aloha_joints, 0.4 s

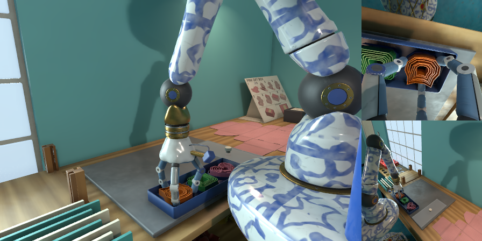R joints -31 24 5 137 -7 19 -33, 315 181 41, 0 0 -100, 27 96 0, 68, tips 0 -41 146, 37 21 146, -36 21 146. Torso joints 515. Base. Camera -122 499 354, 78 -59 -23, -61 -79 -3
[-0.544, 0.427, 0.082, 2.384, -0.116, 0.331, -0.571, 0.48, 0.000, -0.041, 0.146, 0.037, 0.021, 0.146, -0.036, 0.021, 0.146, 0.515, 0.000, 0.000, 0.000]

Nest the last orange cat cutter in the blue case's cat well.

[-0.544, 0.427, 0.082, 2.384, -0.116, 0.331, -0.571, 0.52, 0.000, -0.045, 0.147, 0.040, 0.023, 0.147, -0.038, 0.022, 0.147, 0.515, 0.000, 0.000, 0.000]
